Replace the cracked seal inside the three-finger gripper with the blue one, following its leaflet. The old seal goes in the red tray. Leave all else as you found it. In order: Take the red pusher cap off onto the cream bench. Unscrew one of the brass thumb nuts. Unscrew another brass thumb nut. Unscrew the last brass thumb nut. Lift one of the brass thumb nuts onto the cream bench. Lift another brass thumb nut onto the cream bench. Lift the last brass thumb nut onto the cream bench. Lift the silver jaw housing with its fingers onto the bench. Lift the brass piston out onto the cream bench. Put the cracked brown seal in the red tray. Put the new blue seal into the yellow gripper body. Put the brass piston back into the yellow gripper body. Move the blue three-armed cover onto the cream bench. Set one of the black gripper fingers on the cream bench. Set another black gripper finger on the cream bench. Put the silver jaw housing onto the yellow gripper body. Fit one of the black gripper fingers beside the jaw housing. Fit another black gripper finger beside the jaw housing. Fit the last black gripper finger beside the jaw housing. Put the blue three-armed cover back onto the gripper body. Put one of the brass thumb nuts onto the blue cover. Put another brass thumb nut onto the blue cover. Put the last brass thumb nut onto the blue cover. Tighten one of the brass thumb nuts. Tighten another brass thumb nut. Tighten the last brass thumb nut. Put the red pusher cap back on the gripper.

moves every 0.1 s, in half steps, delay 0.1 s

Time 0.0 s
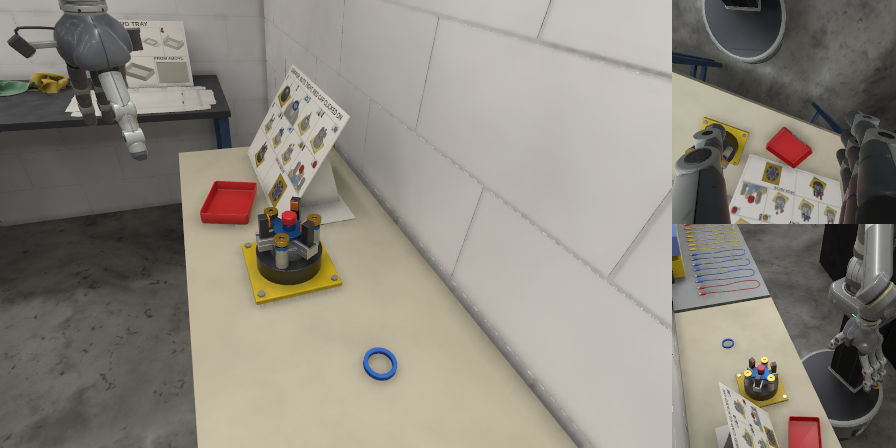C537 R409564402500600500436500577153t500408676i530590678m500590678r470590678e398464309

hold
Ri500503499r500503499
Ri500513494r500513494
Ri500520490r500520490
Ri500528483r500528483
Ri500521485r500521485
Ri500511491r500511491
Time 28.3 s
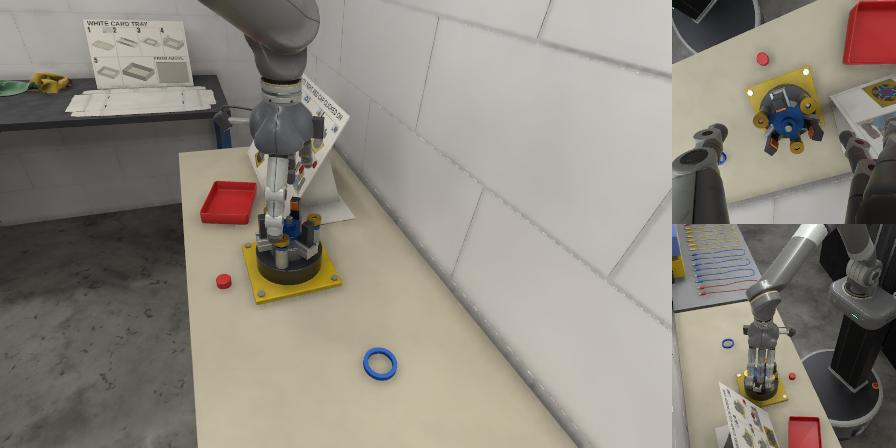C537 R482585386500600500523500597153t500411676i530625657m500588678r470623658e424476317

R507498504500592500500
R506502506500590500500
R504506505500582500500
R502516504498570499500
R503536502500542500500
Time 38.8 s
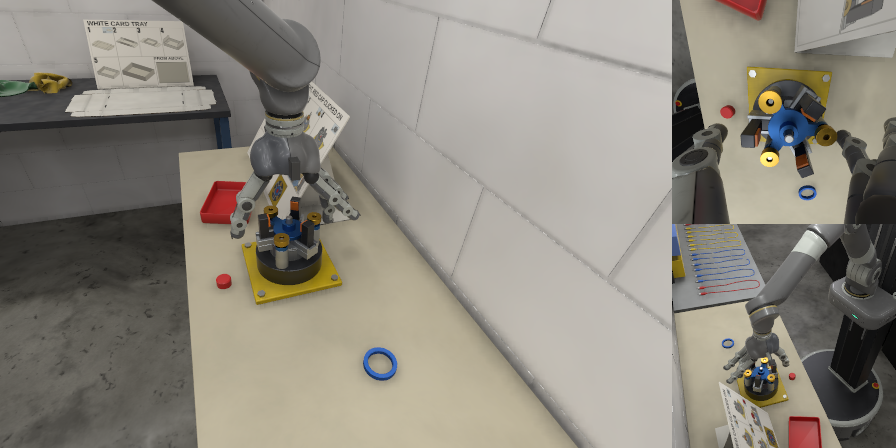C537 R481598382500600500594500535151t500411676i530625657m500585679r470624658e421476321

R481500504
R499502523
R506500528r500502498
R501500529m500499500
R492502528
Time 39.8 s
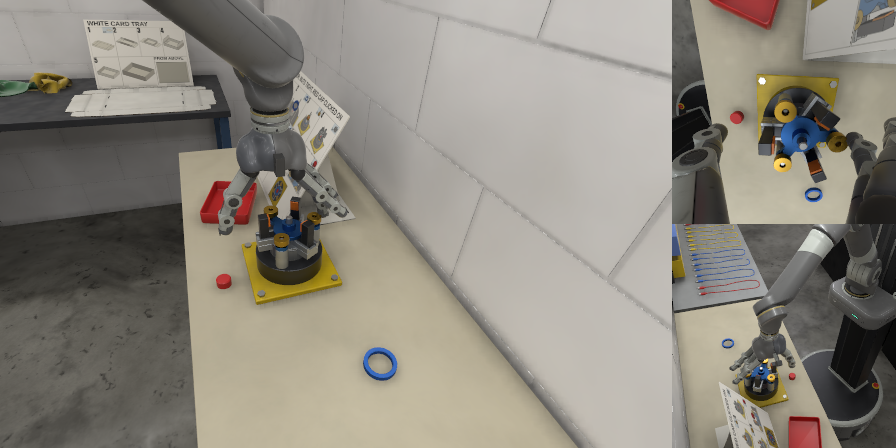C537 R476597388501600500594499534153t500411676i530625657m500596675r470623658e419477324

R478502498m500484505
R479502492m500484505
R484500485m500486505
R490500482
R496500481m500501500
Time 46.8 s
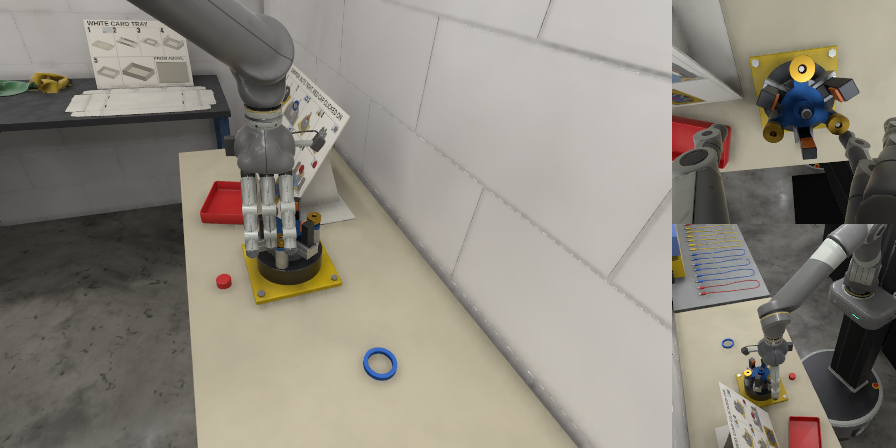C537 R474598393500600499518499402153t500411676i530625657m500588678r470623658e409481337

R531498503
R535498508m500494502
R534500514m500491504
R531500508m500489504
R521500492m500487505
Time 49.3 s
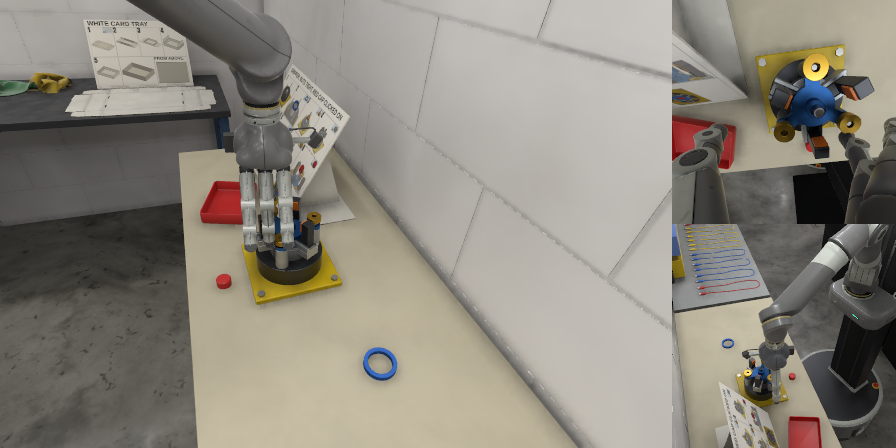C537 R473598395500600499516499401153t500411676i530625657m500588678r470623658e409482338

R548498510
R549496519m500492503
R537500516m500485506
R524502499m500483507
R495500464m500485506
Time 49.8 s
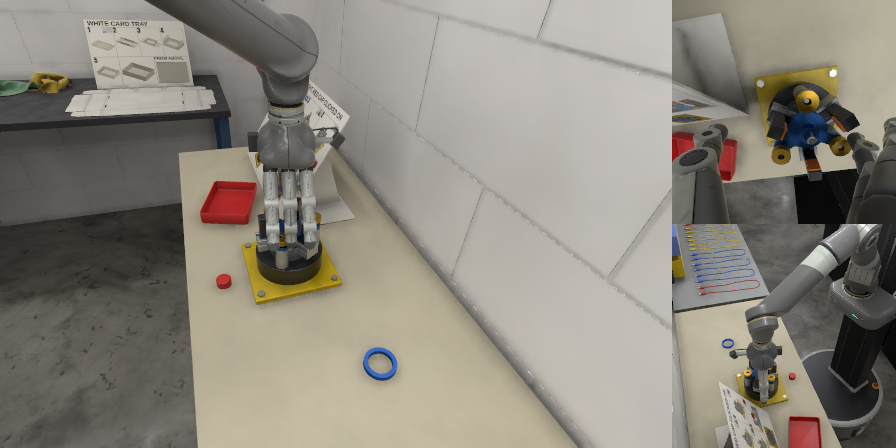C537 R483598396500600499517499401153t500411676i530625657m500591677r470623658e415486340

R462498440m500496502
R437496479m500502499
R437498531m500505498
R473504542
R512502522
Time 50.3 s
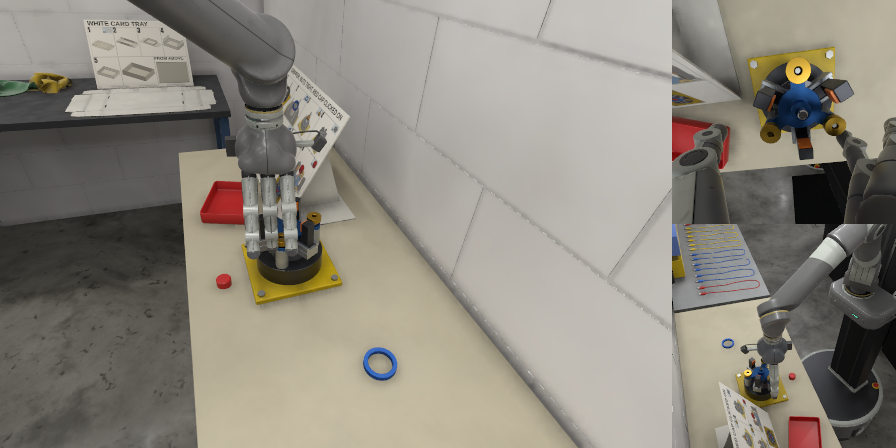C537 R472598394500600500518500402152t500411676i530625657m500585679r470623658e408481337

R532498502
R542498498
R550498508
R555496518
R544498516m500486506
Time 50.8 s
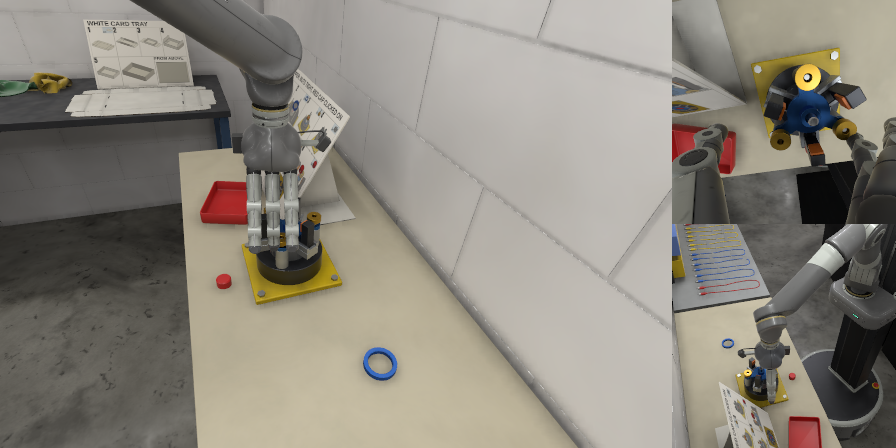C537 R479598395500600499514499401153t500411676i530625657m500600673r470623658e412485340

R524502499m500483507
R493500462m500486505
R462498440m500497501
R439496480m500502499
R437498531m500504499
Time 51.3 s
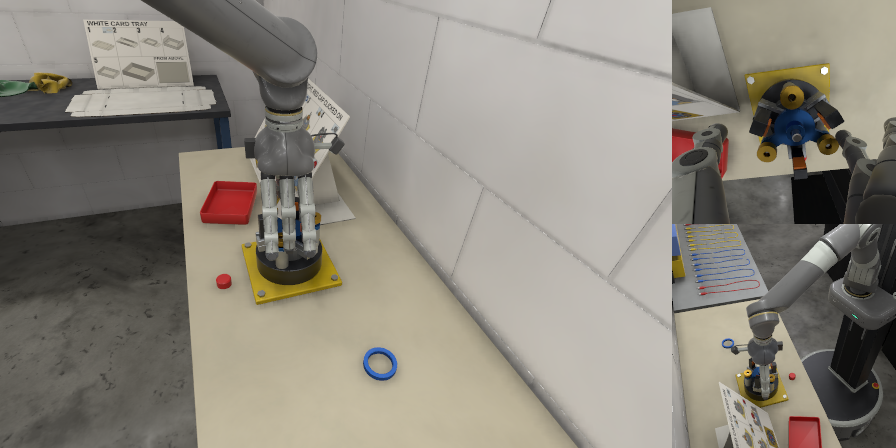C537 R478598389500600500518500402150t500410676i530625657m500583679r470623658e409480335

R473502542m500503499
R512502522
R534500503
R542498498
R547498508
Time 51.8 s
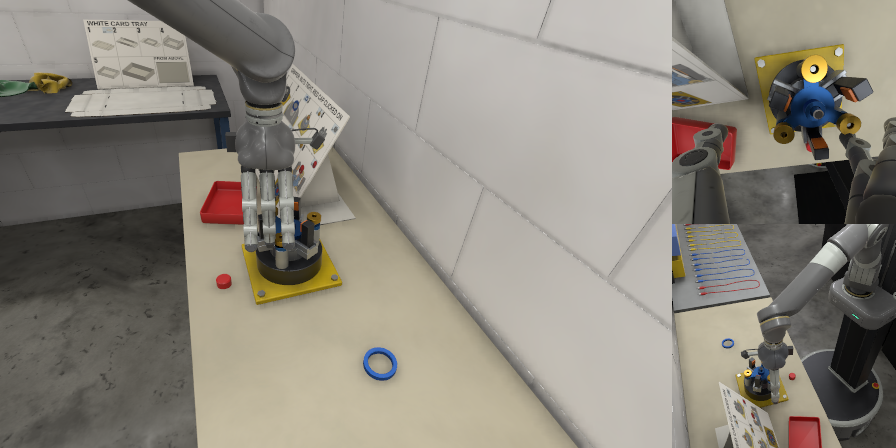C537 R474598395499600499515499401153t500411676i530625657m500591677r470623658e410483339

R549496519m500492503
R540500516m500485506
R526502500m500482507
R495500464m500485506e501478472
R462498440m500497501
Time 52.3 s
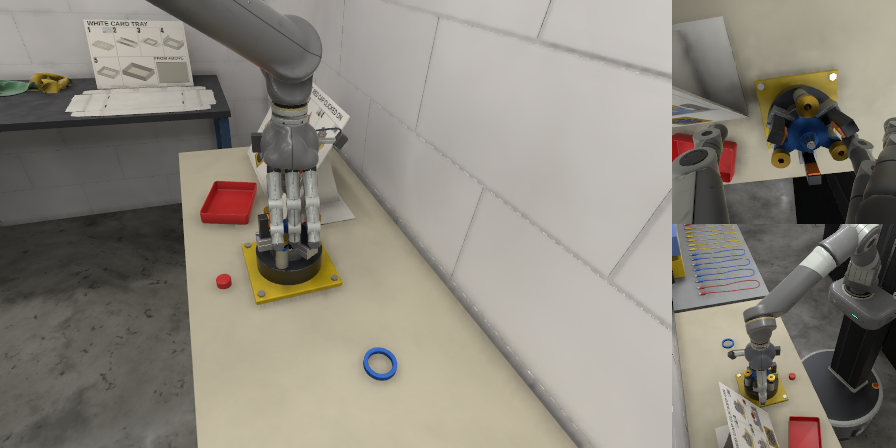C537 R484598395500600499517499402151t500411676i530625657m500585679r470623658e414484338

R440496479m500503499
R437498531
R471502541m500503499
R512502522
R534500503
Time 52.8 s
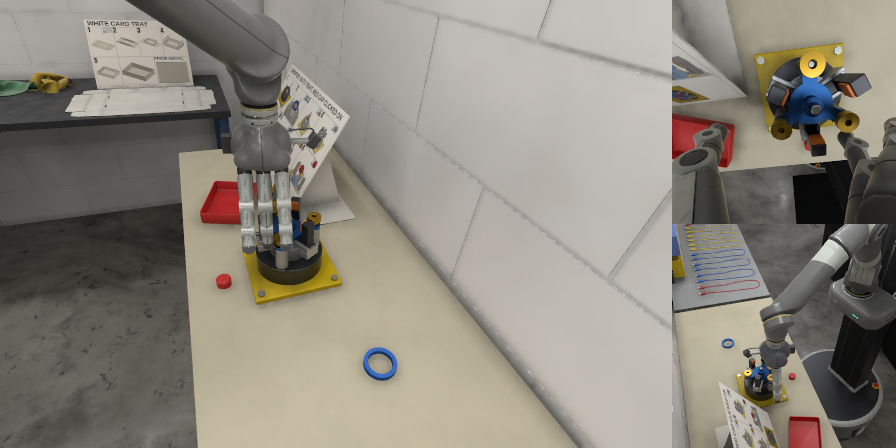C537 R472598395500600499518499402153t500411676i530625657m500586678r470623658e409482337

R542498498m500501500
R548498507
R552496519m500494502
R541498517m500486506
R526502500m500483507
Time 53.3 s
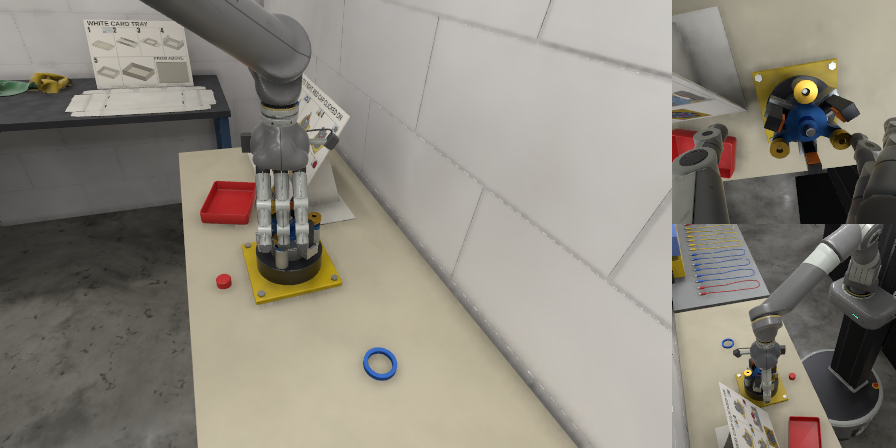C537 R482598396500600499516499401153t500411676i530625657m500598674r470623658e414486340

R497500467m500485505
R473498442m500496501
R472496458m500502499
R487498483m500504499
R499502497m500503499
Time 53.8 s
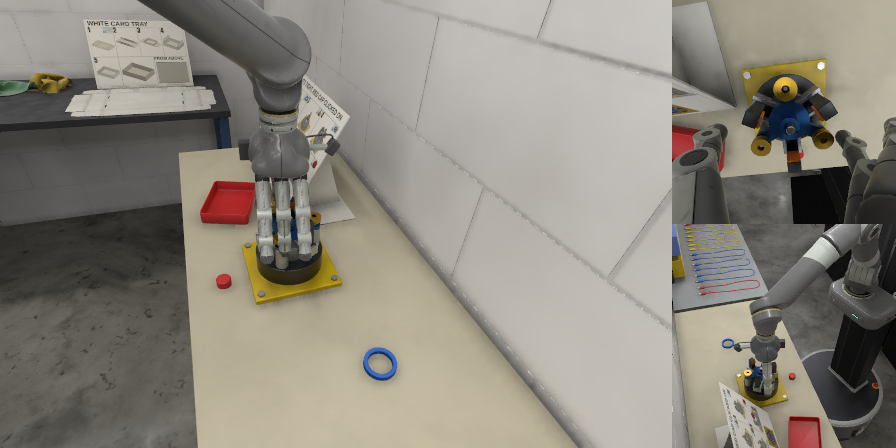C537 R479598388501600500518500402151t500411676i530625657m500585679r470623658e411480334

Rm500502499
hold
hold
R469500523
R443500545
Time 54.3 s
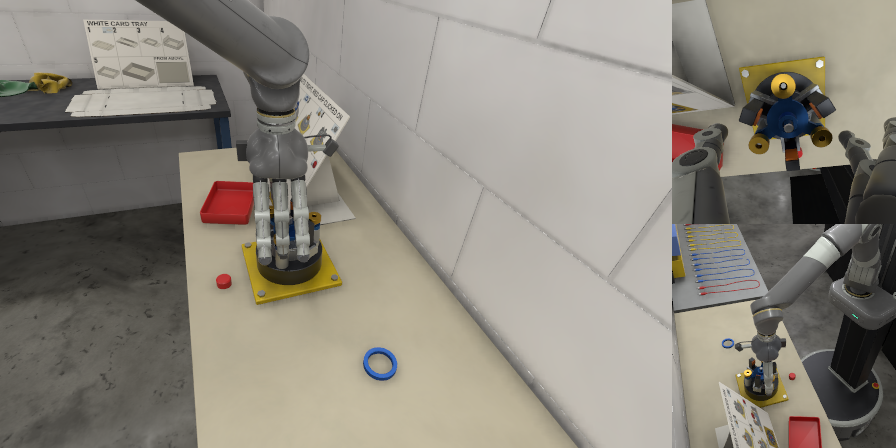C537 R479598388500600500518500402153t500411676i530625657m500587678r470623658e410480335

R467500541
R510500521
R534500503
R540498497
R548498507
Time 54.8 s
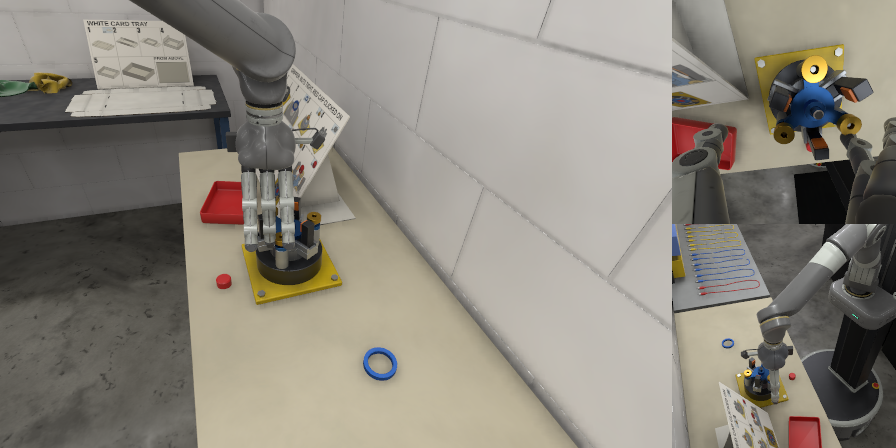C537 R474598395499600499515499401153t500411676i530625657m500591676r470623658e410483338

R549498519m500492503
R540500516m500485507
R525502497m500482508
R495500464m500484506
R464498441m500496501
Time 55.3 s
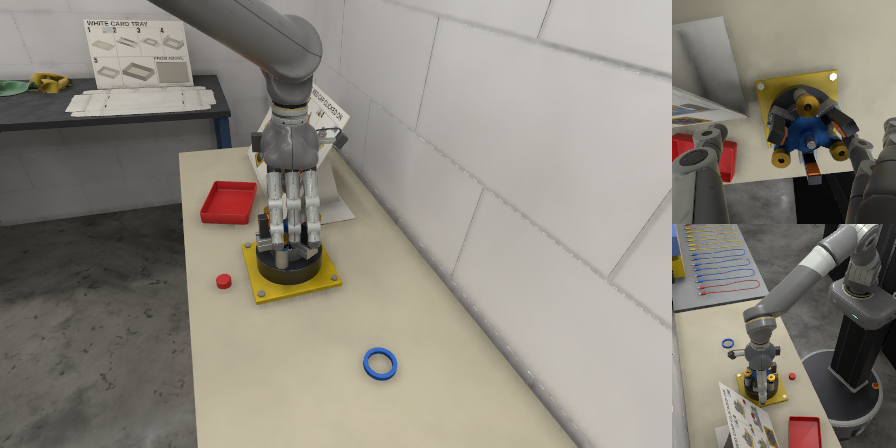C537 R484598395500600499517499402152t500411676i530625657m500585679r470623658e414484338

R439494480m500502499
R436496530m500505498
R469500537
R508500517
R524500496
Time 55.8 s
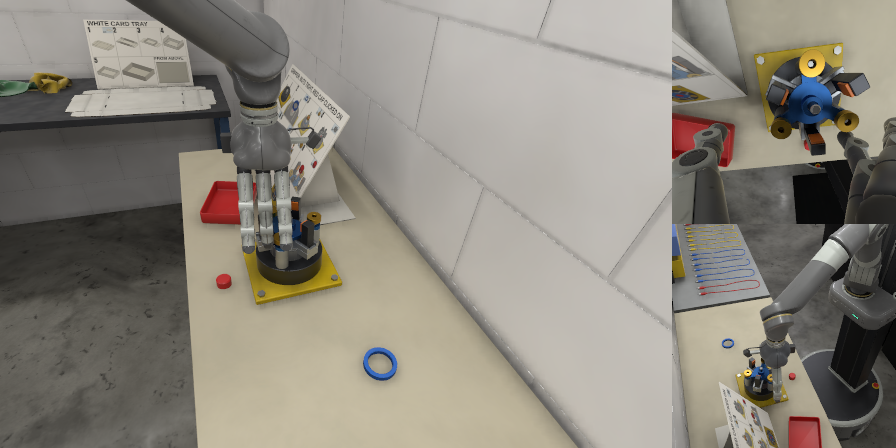C537 R472598395501600500518499402152t500411676i530625657m500586678r470623658e408481337

R526500488m500501500
R530498493
R531498500
R527498510m500495502
R522500514m500493503
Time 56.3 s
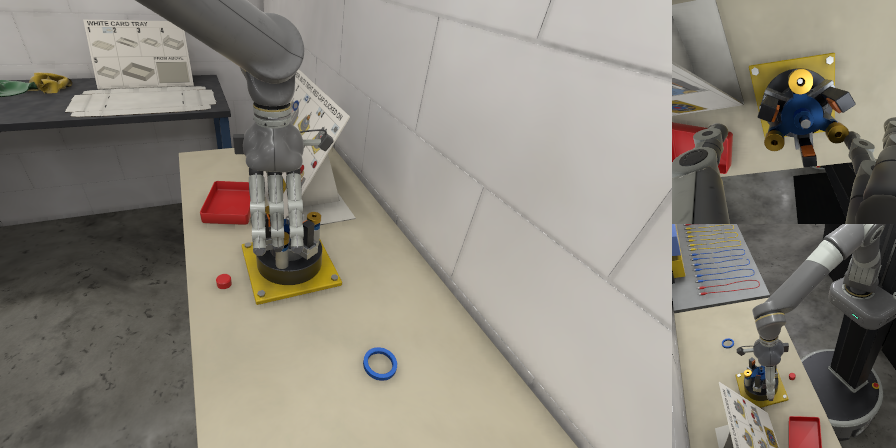C537 R478597393500600499516499401153t500411676i530625657m500594676r470623658e412483338

R518500516m500490504
R513500520m500488504
R507500523m500487505
R499500523m500486505
R493500522m500486505
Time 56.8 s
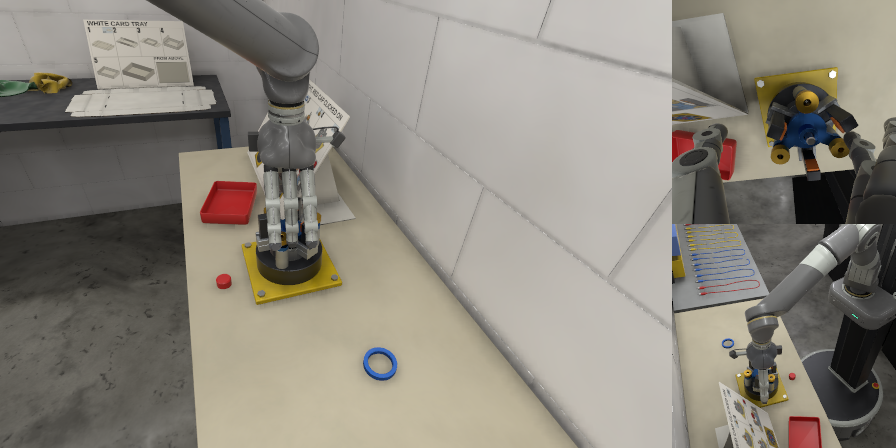C537 R483597397500600499518499402153t500410676i530625657m500591677r470623658e414486341

R488502519
R483502513m500493502
R481500507m500500499
R479500503m500502499
R477500499m500505498
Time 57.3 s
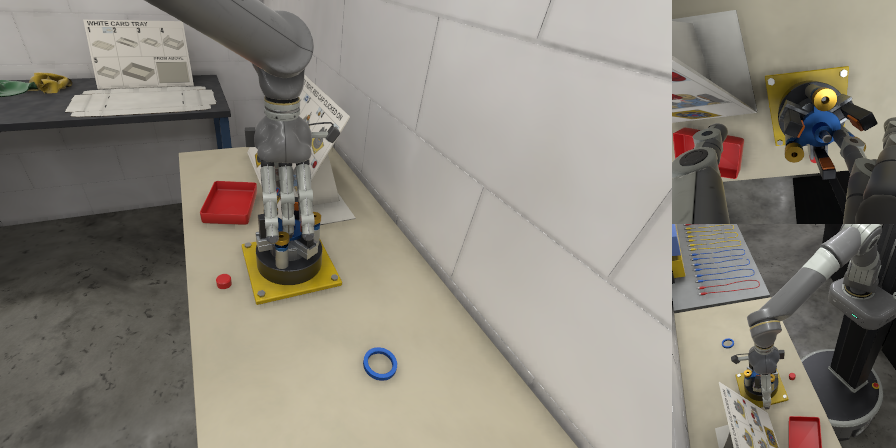C537 R479598401500600499519499402146t500411676i530625657m500580680r470623658e412486341

R480500494m500506498
R482500491
R486500484m500507498
R490500479m500508498
R495500478m500510497
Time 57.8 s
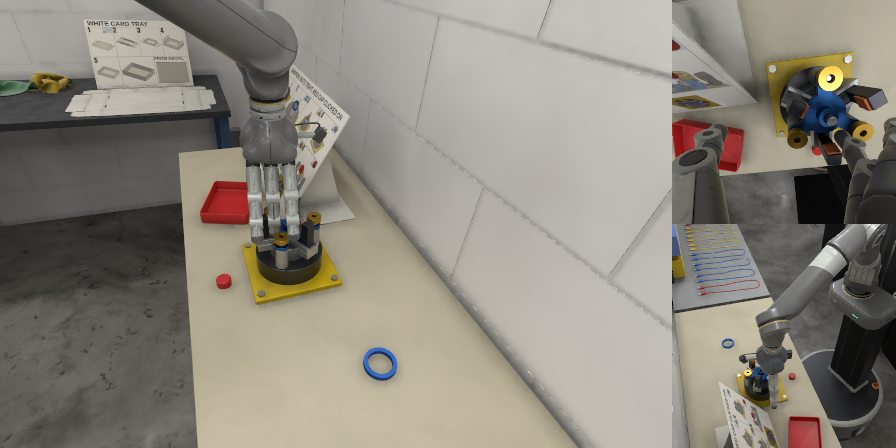C537 R473598399500600500518500402147t500411676i530625657m500581680r470623658e409483339

R502498478m500510497
R507498481m500508497
R513500483m500507497
R517500487
R520498491m500501500
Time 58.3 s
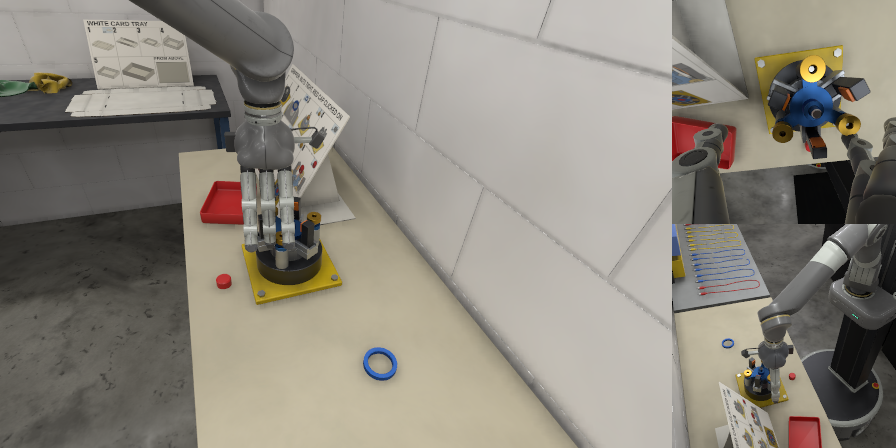C537 R474598394500600500517500401153t500411676i530625657m500593676r470623658e409481337

R521498497m500498501
R522500502m500496502
R522502507m500494503
R520502510m500492503
R516500515m500490504
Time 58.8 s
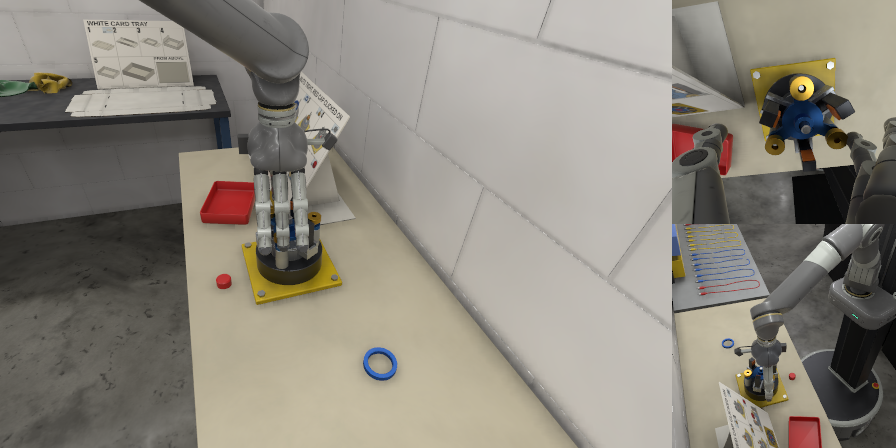C537 R480598394500600499518499402153t500411676i530625657m500595675r470623658e413484338

R510500518m500489504
R504500519m500489504
R499500521m500489504
R493500519m500491503
R488500516m500495501
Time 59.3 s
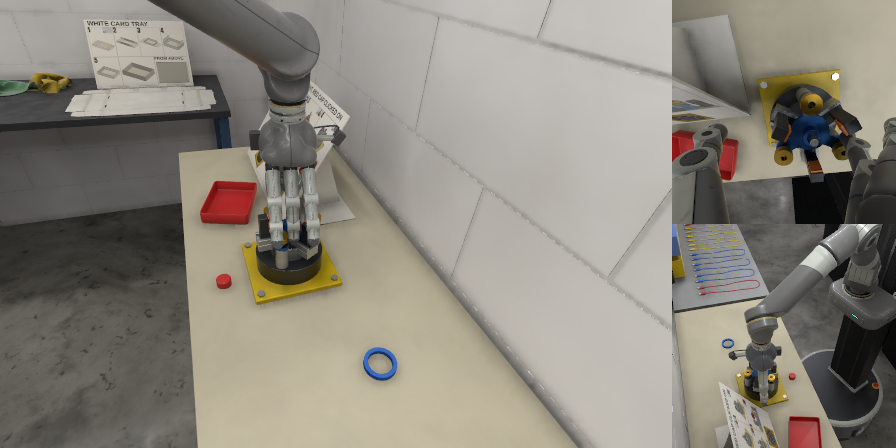C537 R482597399500600499519499402151t500410676i530625657m500584679r470623658e414487341

R485502512
R483502508m500503499
R482500503m500505499
R479498499m500506498
R481498493m500506498
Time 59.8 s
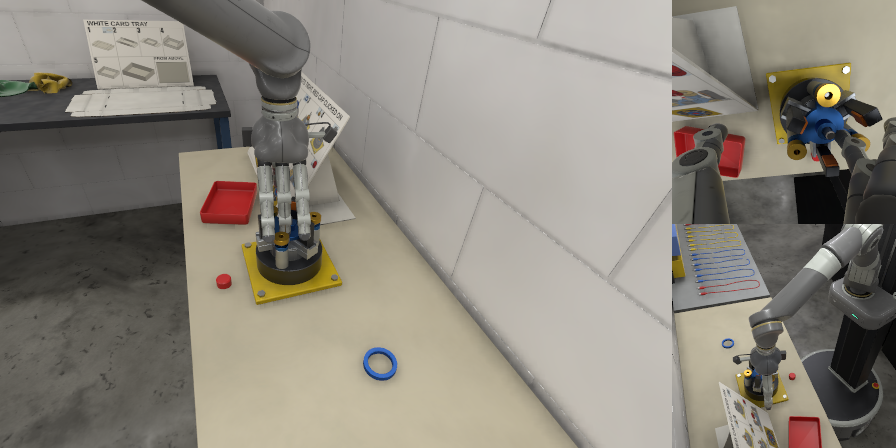C537 R477598401500600500518500402149t500411676i530625657m500582680r470623658e411486341

R481500488m500507498
R485500483m500508497
R490500479m500509497
R497500479m500511496
R503498481m500510496
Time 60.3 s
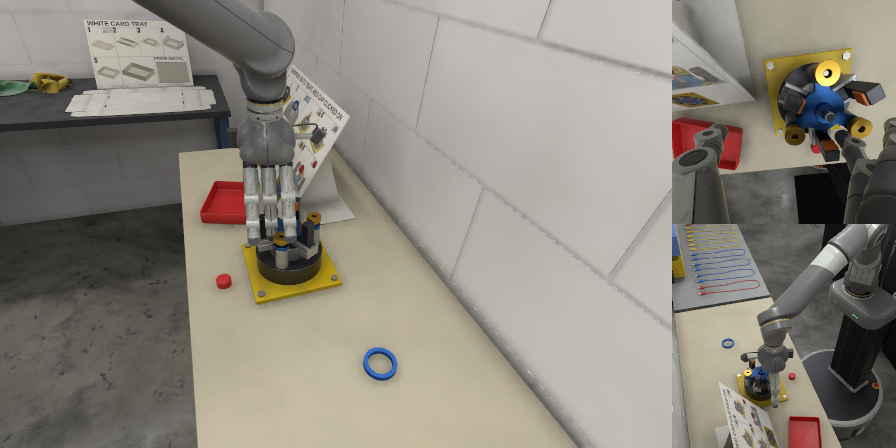C537 R472598398500600500517500402150t500411676i530625657m500584679r470623658e408482338

R507498481
R513500483m500507497
R517500487
R519500493m500500501
R521498497m500497501
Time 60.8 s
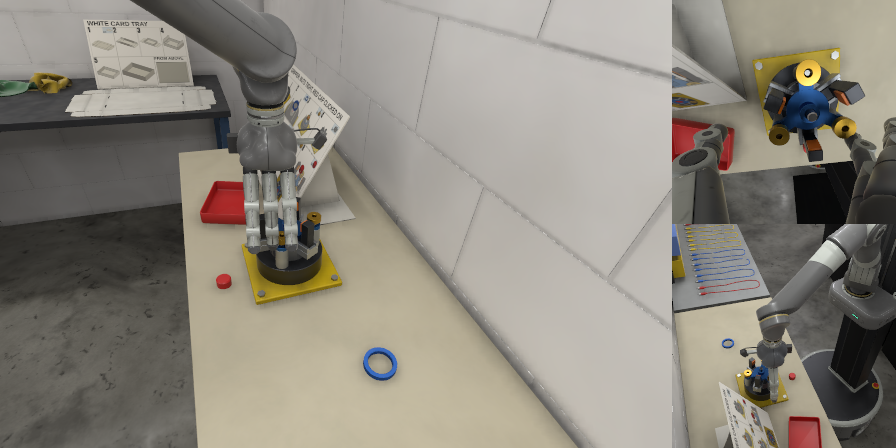C537 R475598393500600500517500401153t500411676i530625657m500595675r470623658e410482337

R521500497m500495502
R515502481m500494503
R507502467m500493503
R504500472
R502500489
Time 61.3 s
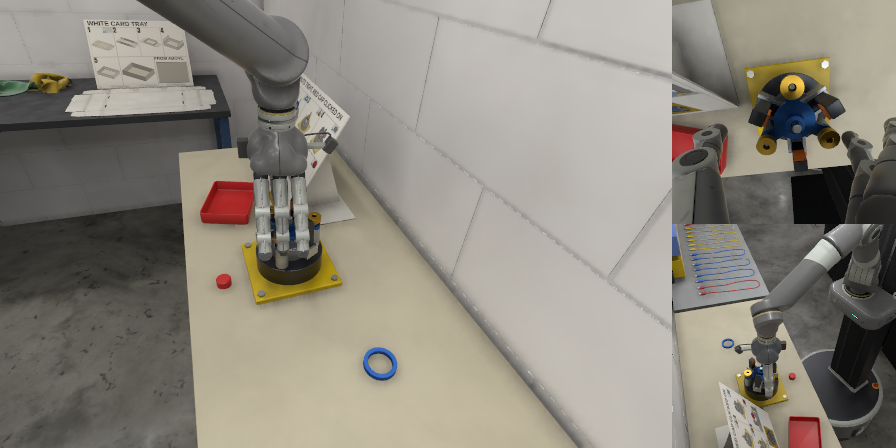C537 R479598388500600500518500402153t500411676i530625657m500589678r470623658e411481335

hold
R500500500
hold
hold
R500476500
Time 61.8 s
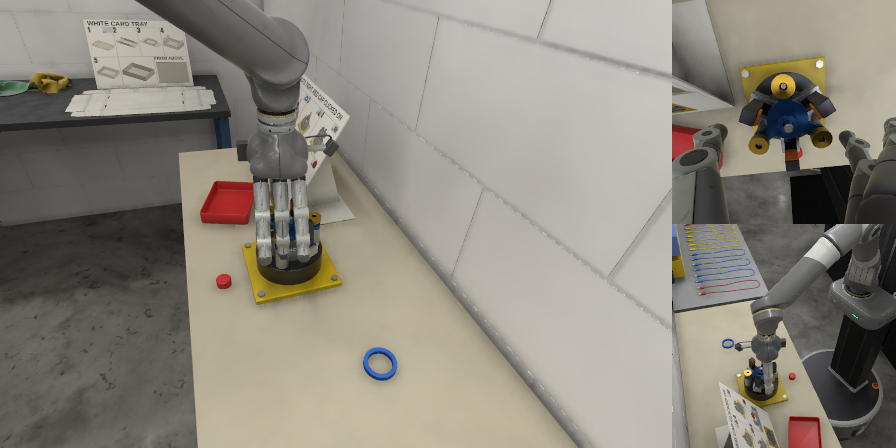C537 R479598388500600500518500402153t500411676i530625657m500587678r470623658e411481335

R500454500t500501500r500501499
R500450500t500503501i500499501m500494502
R503458499500498500500t500502500i500501500m500497500
R511472502500496500500t500510499m500490499
R517486504500496500500t500510499m500491499
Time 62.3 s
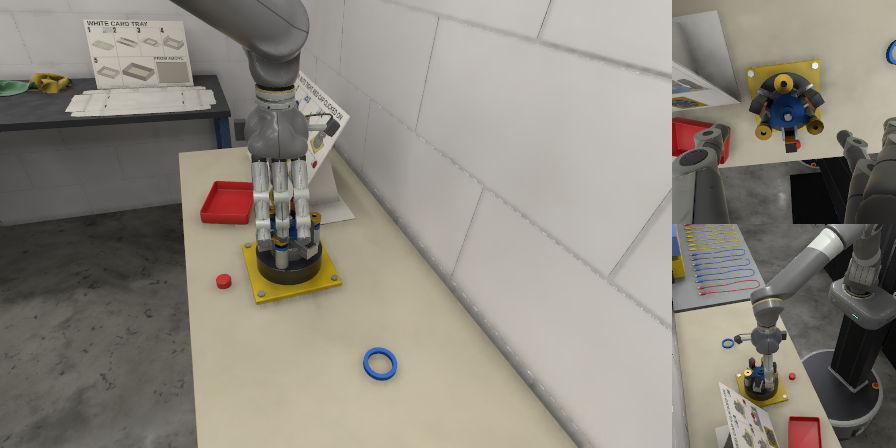C537 R480587388501600500519500402147t500413677i530626656m500583679r470623659e409478331

R521494504499494502500t500509499m500490499
R523496505499494502500t500507500m500489500
R521498504500494500500t500506500i500501499m500488500
R520498506500494500500t500507500m500488500
R522498507500492500500t500507500m500488500
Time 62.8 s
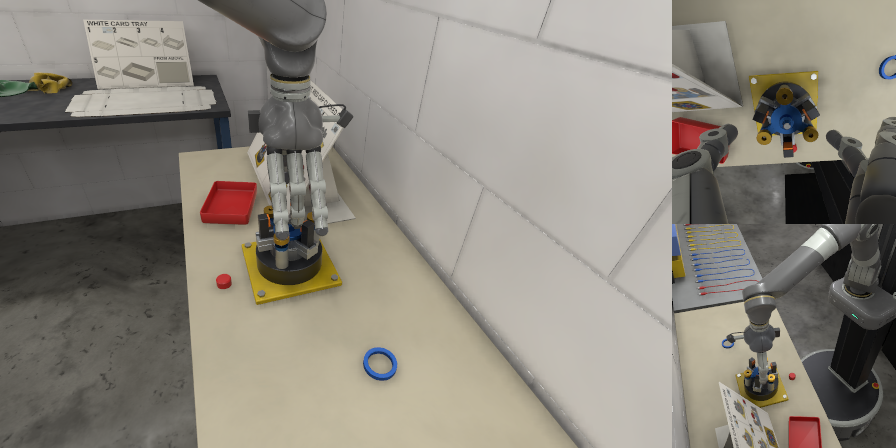C537 R485585389500600499524499403116t500426676i530623659m500565678r470623659e413480333

R523500505500492500500t500508500m500488500
R521502504501494498500t500508500m500488500
R521502504503494499500t500509500m500488500
R523504505502494501500t500509499m500488500
R523506505500494500500t500510499m500488500
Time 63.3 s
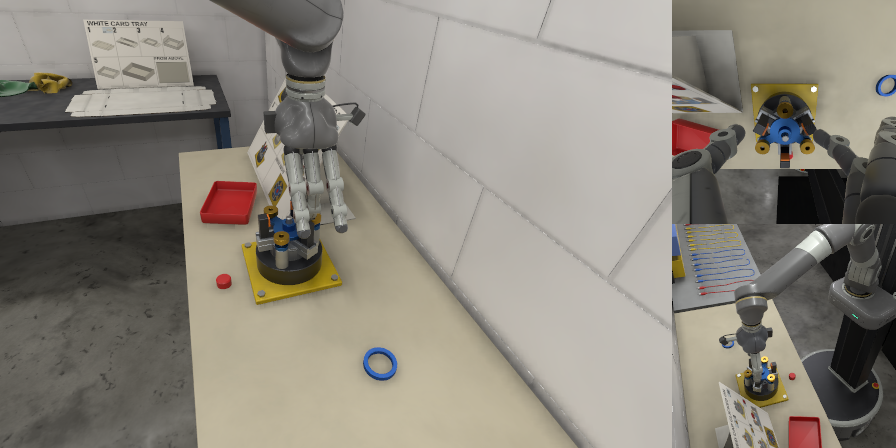C537 R492586391500600500531500405087t500437676i530623659m500547678r470623659e418484335

R518508505500494500500t500510500m500488500
R512514503500496500500t500510500m500488500
R508532503t500512500m500495500
R503548499t500512500m500495500
R498544499t500512500m500496500
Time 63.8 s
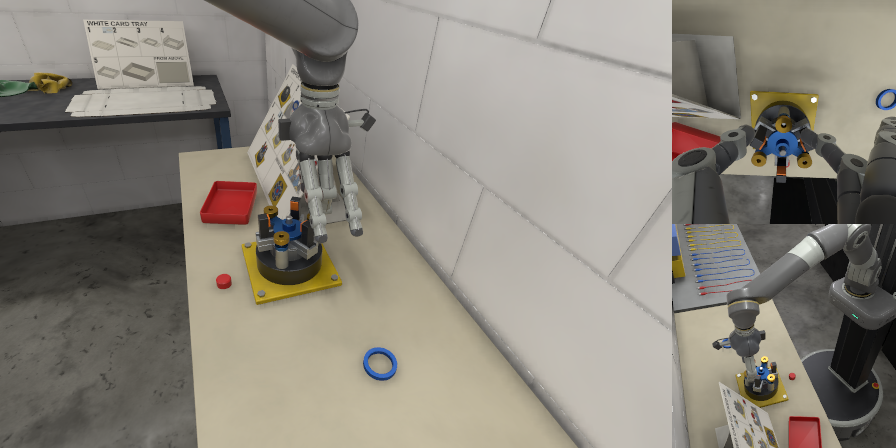C537 R495592392500600500534500406057t500452676i530623659m500532678r470623659e422488338

R500530500t500512500
R498514499t500512500
R500504500t500502499m500496499
Rt500504499i500499501m500491498r500499500
Rt500505500i500502498m500497500r500502498
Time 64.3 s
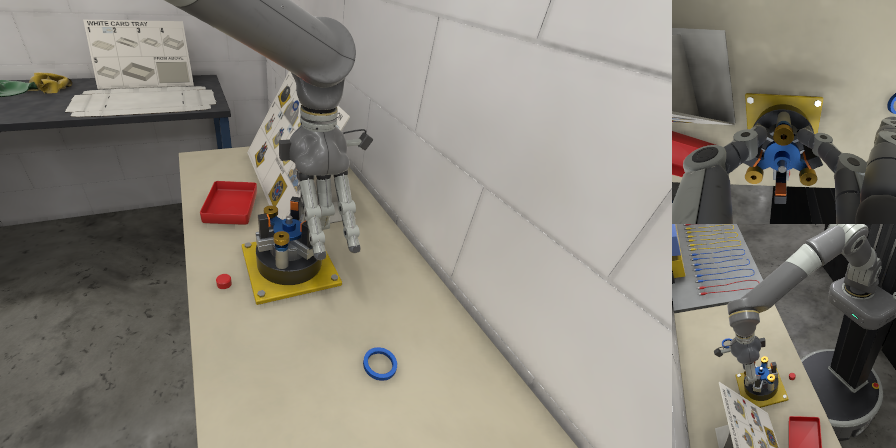C537 R495597392500600500534500406039t500465676i530623659m500527678r470622659e422489339

Rt500504501m500497501
Rt500504500m500497501
Rt500505500
Rt500505500m500495500
Rt500505500m500500499
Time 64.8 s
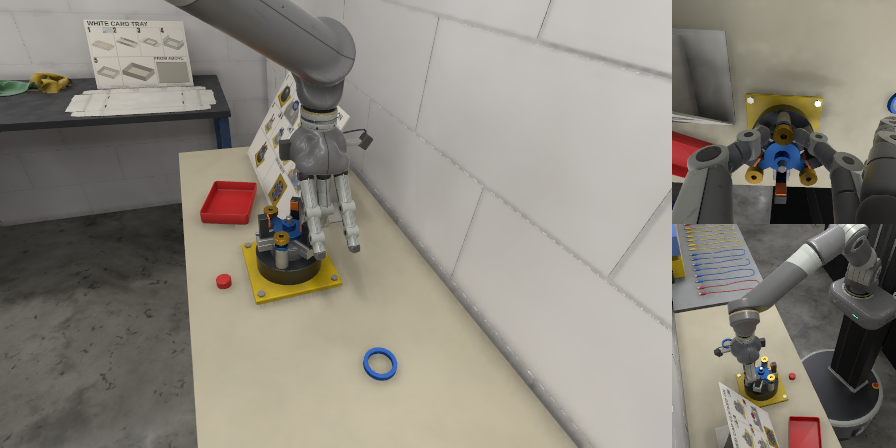C537 R495597392500600500534500406028t500471676i530622660m500522678r470621660e422489339

Rt500505500m500501500
Rt500505500
Rt500502499i500502498m500493498
Rt500505498i500499501m500485495r500499500
Rt500509496i500495504m500479492r500495504
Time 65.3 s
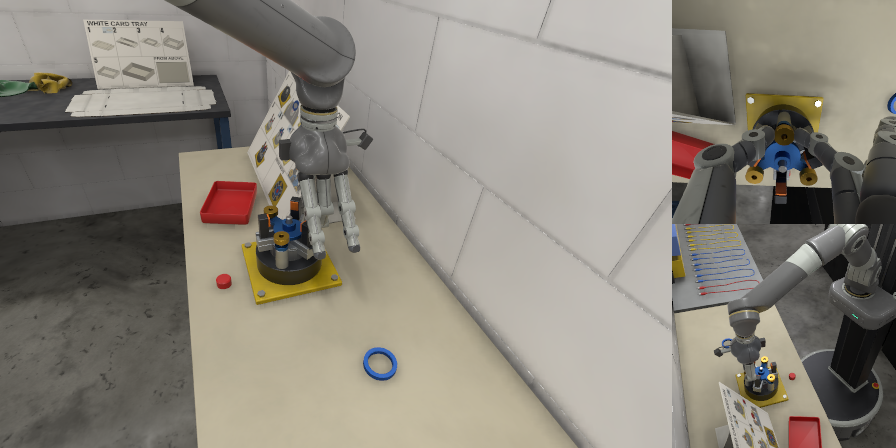C537 R495597392500600500534500406023t500475676i530621660m500522678r470621660e422489339

Ri500492506m500482493r500493506
Rt500511496i500491507m500482493r500494504
Ri500492506r500495503
Rt500510497i500492505r500496503
Ri500496502r500492505
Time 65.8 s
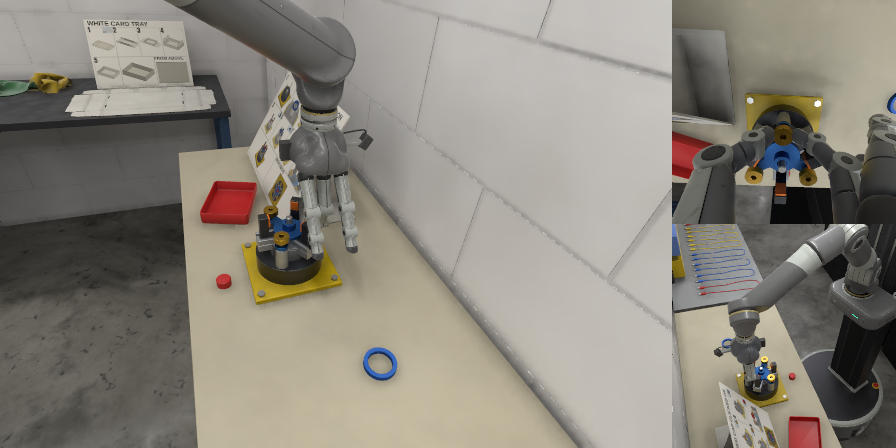C537 R495597392500600500534500406021t500476675i530611668m500520678r470610668e422489339

Ri500497502r500494504
R500498500i500494503r500498501
R500486500r500498501
R500472500
R500456500i500496502r500497501
